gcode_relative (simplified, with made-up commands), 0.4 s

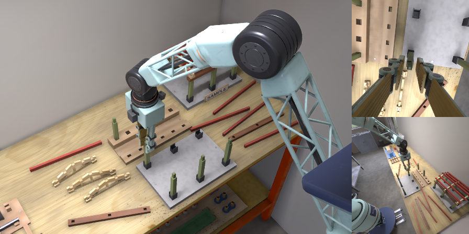R 751 220 147, 0 0 -100, -100 -1 0, 29. Base. Camera -61 730 1379, 52 -41 -75, -60 -80 3

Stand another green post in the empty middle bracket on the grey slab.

G91 G1 X7.6 Y-6.2 Z52.1 A0.0 B0.4 C0.0 S31.6
